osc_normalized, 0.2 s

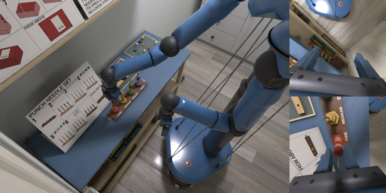R 625 -8 136, 0 0 -100, -80 60 0, 31. L 353 162 183, 0 0 -100, 0 100 0, 94. Base. Camera 472 628 1143, -2 -55 -84, -100 -1 3

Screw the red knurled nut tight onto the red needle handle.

[0.003, -0.002, -0.002, 0.001, 0.000, 0.665, 0.35, 0.000, 0.000, 0.000, 0.000, 0.000, 0.000, -1.00, 0.000, 0.000, 0.000]
